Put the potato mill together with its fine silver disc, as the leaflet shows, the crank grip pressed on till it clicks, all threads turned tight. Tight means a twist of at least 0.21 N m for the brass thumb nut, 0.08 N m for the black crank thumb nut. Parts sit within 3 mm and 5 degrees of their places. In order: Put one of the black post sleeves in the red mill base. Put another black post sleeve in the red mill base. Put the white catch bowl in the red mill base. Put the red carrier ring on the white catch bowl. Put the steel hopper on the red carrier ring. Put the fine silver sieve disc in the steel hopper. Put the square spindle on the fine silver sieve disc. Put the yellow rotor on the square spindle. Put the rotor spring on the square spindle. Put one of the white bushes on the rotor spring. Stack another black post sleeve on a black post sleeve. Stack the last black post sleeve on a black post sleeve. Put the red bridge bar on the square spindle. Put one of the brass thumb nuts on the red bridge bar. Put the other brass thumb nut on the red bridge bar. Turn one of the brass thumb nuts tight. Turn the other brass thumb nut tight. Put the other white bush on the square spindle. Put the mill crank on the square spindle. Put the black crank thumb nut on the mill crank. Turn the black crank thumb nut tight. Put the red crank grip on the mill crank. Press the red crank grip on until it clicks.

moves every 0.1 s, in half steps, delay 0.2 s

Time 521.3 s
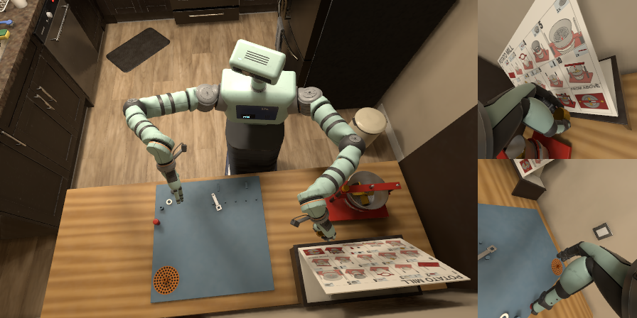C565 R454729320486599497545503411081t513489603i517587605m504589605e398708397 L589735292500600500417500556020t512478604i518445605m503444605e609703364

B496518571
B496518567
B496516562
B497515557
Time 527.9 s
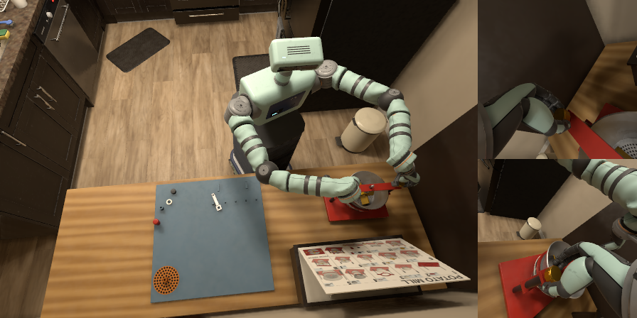C565 R607748333500600500582500557035t513516604i517563605m503563605e525726343 L663745336500600500402500518020t512478605i518446605m504445605e652709415

L496502504
L496502504
L498500502
hold
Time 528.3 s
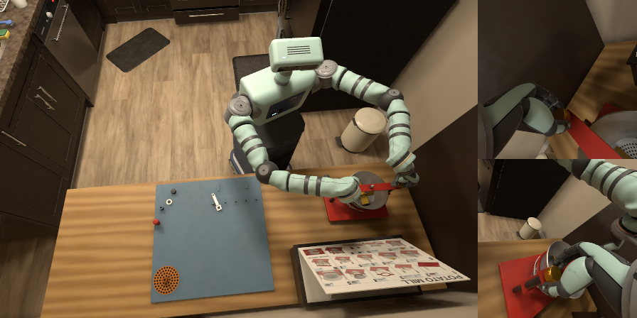C565 R607748333500600500582500557035t513516604i517563605m503563605e525726343 L663746337500600500402500518020t512478605i518446605m504445605e653709415

hold
hold
L498502502
L498506504500508498500
L496504504500546500500
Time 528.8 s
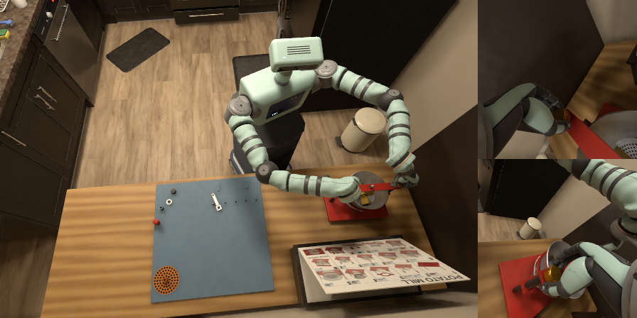C565 R607748333500600500582500557035t513516604i517563605m503563605e525726343 L663747336500600500402500518020t512478605i518446605m504445605e653710415

L494500502502586500500
L494498504500606500500
L496498504500610502500
L496498504500610502500
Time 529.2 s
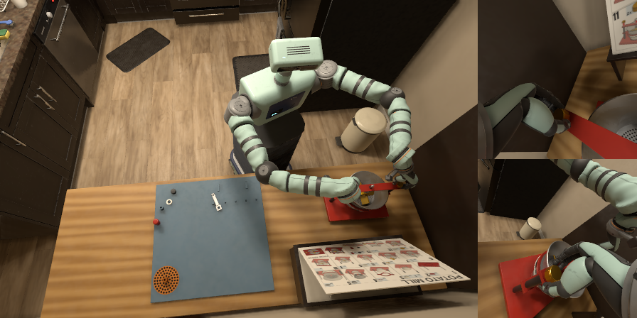C565 R607748333500600500582500557035t513516604i517563605m503563605e524726342 L663748337500600501418500558019t513477604i518446605m504444605e661715425

L496496504498602500500
L496496502498562500500
L496496502498522500500
hold
